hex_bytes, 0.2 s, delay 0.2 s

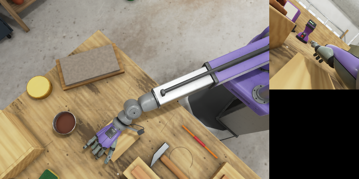R -124 983 19, -33 85 -41, -61 -52 -59, 0, tips 64 95 80, 21 91 122, 4 85 123, -13 79 119, -38 118 85. Camera 999, 1 96 29, 100 -1 0

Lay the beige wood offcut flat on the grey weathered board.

80D8637ED81B80D9C7FFF800800800800800800800800800800800800800800800
